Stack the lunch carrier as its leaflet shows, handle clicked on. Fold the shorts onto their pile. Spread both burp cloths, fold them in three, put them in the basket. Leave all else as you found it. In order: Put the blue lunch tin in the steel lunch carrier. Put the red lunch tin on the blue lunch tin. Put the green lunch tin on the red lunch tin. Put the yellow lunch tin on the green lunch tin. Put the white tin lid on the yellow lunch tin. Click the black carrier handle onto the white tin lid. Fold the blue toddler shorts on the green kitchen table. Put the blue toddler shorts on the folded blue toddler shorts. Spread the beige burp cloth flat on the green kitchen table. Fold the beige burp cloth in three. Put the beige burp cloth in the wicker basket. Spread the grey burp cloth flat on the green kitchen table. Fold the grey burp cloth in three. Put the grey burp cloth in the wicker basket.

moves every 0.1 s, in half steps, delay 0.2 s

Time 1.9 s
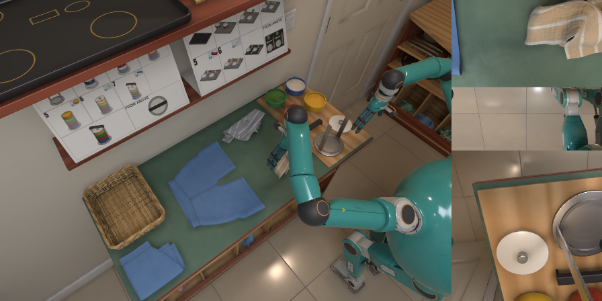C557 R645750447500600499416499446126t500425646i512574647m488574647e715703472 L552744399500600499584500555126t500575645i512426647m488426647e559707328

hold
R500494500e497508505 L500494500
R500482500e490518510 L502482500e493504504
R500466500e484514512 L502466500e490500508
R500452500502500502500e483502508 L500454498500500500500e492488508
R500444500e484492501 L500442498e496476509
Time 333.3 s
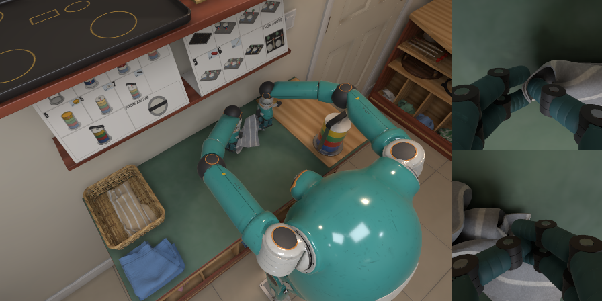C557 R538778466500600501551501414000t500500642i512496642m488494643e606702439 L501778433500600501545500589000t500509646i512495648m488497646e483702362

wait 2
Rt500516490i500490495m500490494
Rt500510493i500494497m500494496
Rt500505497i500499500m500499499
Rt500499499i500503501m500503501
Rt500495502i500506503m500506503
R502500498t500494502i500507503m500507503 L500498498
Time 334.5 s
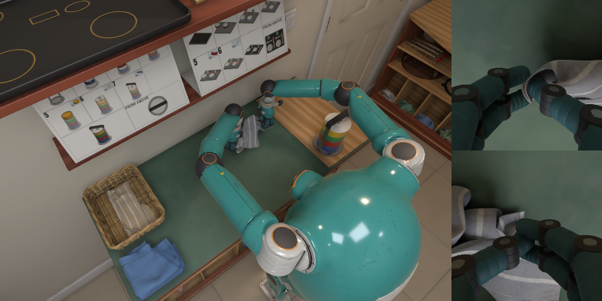C557 R539775464499600499551500414000t500493643i512505645m488504645e609699440 L501772431498600502547500588000t500509646i512495648m488497646e479698361

R522470477497500505500t500481499 L505432466504508509500
R521466475495500507500i500508499 L503430467504508509500
R521466473494500510500t500499500m500504499 L501432467504508509500
R518468471494500510500 L500434465506508509500
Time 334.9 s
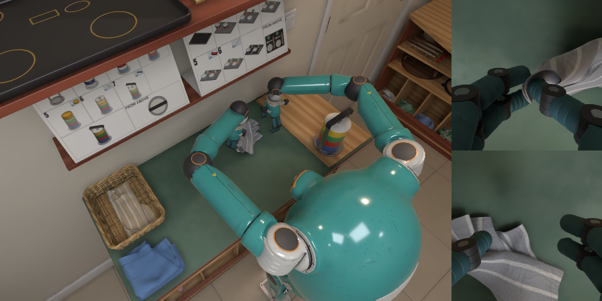C557 R544768459494600497551500414062t500459645i512539647m488538648e618696442 L502757423491599506552499585000t500509646i512495648m488497647e473688355

R516468470492498510500i500499500 L498434464506508511500
R514468470490498512500m500499500 L494434462506508511500
R514468470491498514500t500501501 L492434465506508511500
R513468468491498514500 L492434465506510511500e484452465
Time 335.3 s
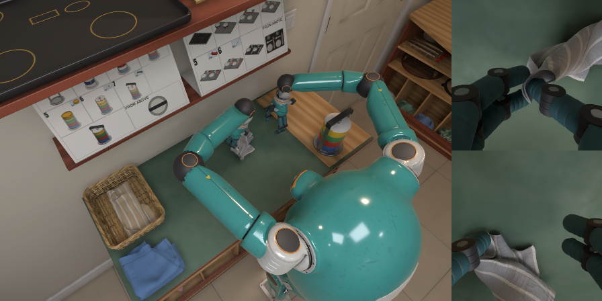C557 R547760452486599491552500414062t500460645i512539647m488539647e628693443 L501743416483598513557499582000t500509646i512495648m488497647e468678348

R513468466489500515500t500501500i500499499e542486497 L494434462508510510500e486452462
R511470467489500515500t500501500 L494436462508510510500e487458460
R511468467491498514500 L494434462506510511500
R511470467491498514500 L492432465506510511500
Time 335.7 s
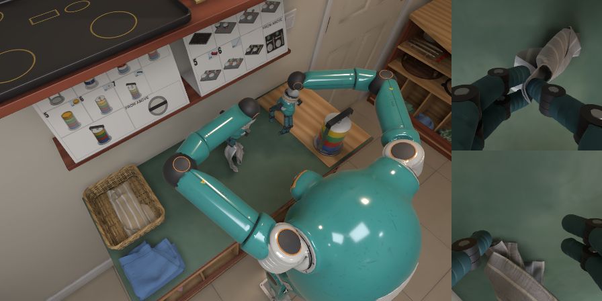C557 R550753445475595484552500415060t500461645i512537647m488538647e638691442 L499728408476595520563499577000t500509646i512495648m488496647e464668339

R511470467489498517500 L493432467508508510500
R511468467489498517500 L494430471510508510500
R512468469491498514500 L494430475511508512500
R512470469491498514500 L495428477511506514500
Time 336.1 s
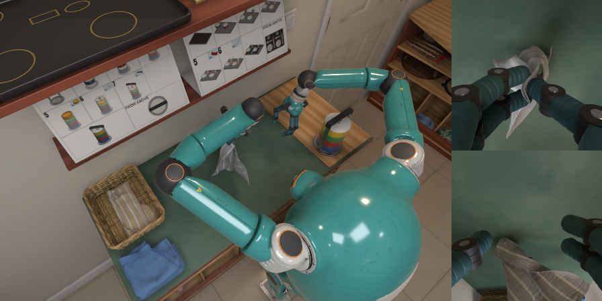C557 R552746437464590477553500415060t500461646i512537646m488538647e647689440 L498713401471591529568499573000t500509646i512495648m488496647e463660331

R510474471490500512500 L495430477511506514500
R508476474492500512500 L495432479511506512500
R507480478492498510500 L494442481510506510500
R506482482494498510500 L495454485508504508500e504474472
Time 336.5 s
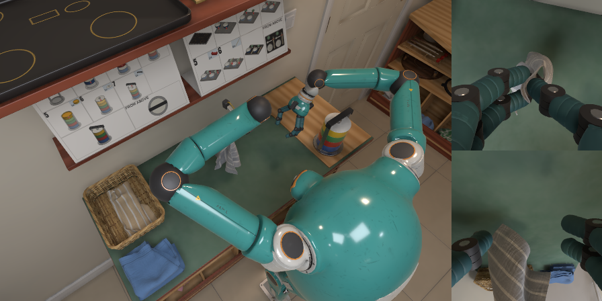C557 R554740431455585472553500415060t500461646i512537646m488538647e654689438 L496698396464585538572500569000t500509646i512495648m488496647e463653324

R503490487 L498474492503502505500e503484485
hold
L500500502500500500500
hold
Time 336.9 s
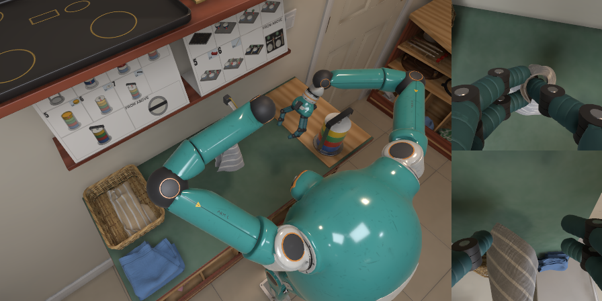C557 R554737428452582470554501416060t500461646i512537646m488538647e657688437 L496691394461582542574500568000t500508646i512495648m488496646e463650320

hold
hold
hold
hold
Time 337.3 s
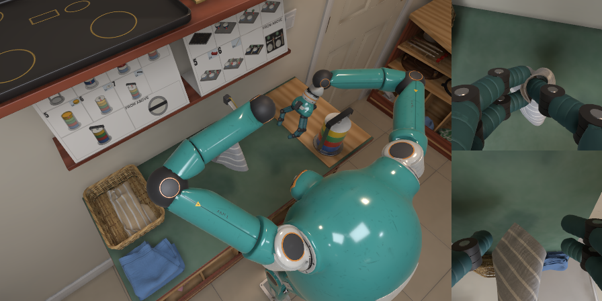C557 R554737428452582469554500416060t500461646i512537646m488538647e656688437 L496691394461582542573500568000t500508646i512495648m488496646e463650320

hold
hold
hold
hold
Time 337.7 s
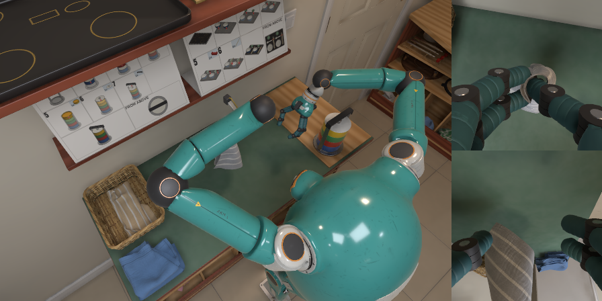C557 R554737428452582469554500416060t500461646i512537646m488538647e656688437 L496691394461582542573500568000t500508646i512495648m488496646e463650320

hold
hold
hold
hold
